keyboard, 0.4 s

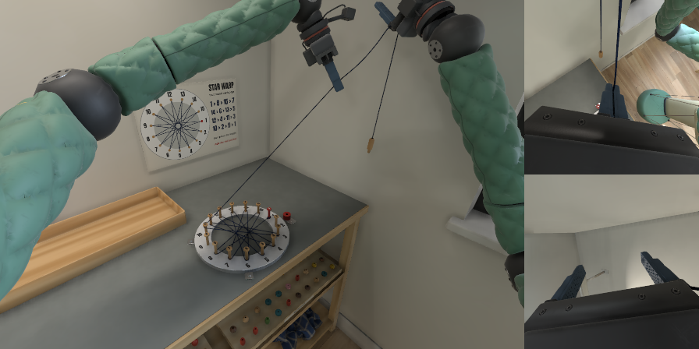R 305 -118 713, -35 -57 74, -25 82 52, 100. L 193 102 669, 50 87 -6, -12 0 -99, 0. Base. Head -6 28. Camera 549, 0 47 88, 100 0 0

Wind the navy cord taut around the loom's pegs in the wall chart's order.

R> w1 L> a17 f5 w19 q1
